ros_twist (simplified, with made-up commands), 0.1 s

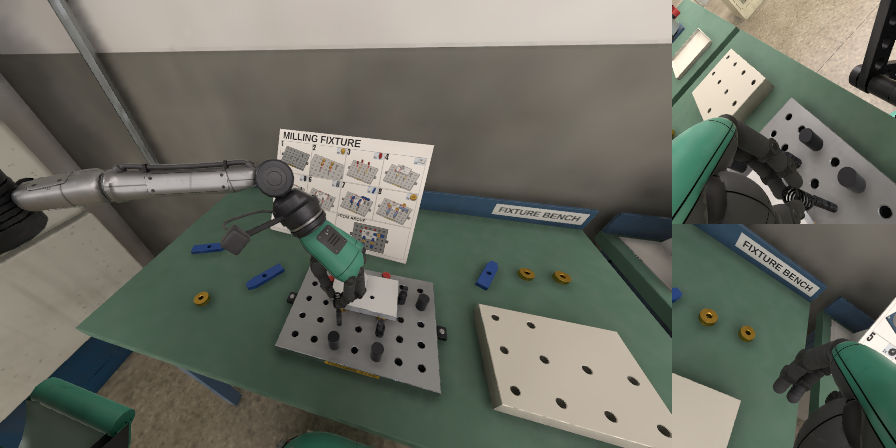R 380 -422 174, 0 0 -100, 98 -18 0, 48, tips 15 15 124, 24 78 126, 6 78 125, -10 40 66, -21 39 60. L 335 83 125, 0 1 -100, 26 97 1, 7, tips 15 -35 125, 24 -57 125, 6 -57 125, -10 -42 56, -22 -42 51. Base. Head 15 35. Camera 127 21 475, 73 21 -65, 26 -97 -3

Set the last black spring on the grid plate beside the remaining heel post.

right_twist: {linear: {x: 0.000, y: 0.000, z: 0.000}, angular: {x: 0.00, y: 0.00, z: 0.00}}
right_gripper: {position: 0.048}
right_thumb: {thumb_x: 0.000, thumb_y: 0.000, thumb_z: 0.000}
right_index: {index_x: 0.000, index_y: 0.000, index_z: 0.000}
right_middle: {middle_x: 0.000, middle_y: 0.000, middle_z: 0.000}
right_ring: {ring_x: 0.000, ring_y: 0.000, ring_z: 0.000}
right_little: {little_x: 0.000, little_y: 0.000, little_z: 0.000}
left_twist: {linear: {x: 0.000, y: 0.000, z: 0.000}, angular: {x: 0.00, y: 0.00, z: 0.00}}
left_gripper: {position: 0.000}
left_thumb: {thumb_x: 0.000, thumb_y: 0.000, thumb_z: 0.000}
left_index: {index_x: 0.000, index_y: 0.000, index_z: 0.000}
left_middle: {middle_x: 0.000, middle_y: 0.000, middle_z: 0.000}
left_ring: {ring_x: 0.000, ring_y: 0.000, ring_z: 0.000}
left_little: {little_x: 0.000, little_y: 0.000, little_z: 0.000}
cmd_vel: {linear: {x: 0.000, y: 0.000}, angular: {z: 0.00}}
head: {pan: 0.00, tilt: 0.00}
